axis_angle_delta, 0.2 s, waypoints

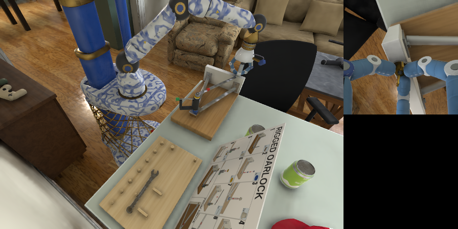R 544 285 887, -1 0 -100, -79 -62 1, 13, tips 0 -16 131, 11 7 131, -9 10 132. Base. Camera 605 -555 1407, -32 60 -74, 87 49 2

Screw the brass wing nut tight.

position: 0.0 0.1 0.0; rotation: 0.04 0.01 1.00 0.5; gripper: 3.5; thumb: 0.0 -1.2 0.1; index: 1.2 0.7 0.1; middle: -1.7 0.6 0.0
base: 0.0 0.0 0.0
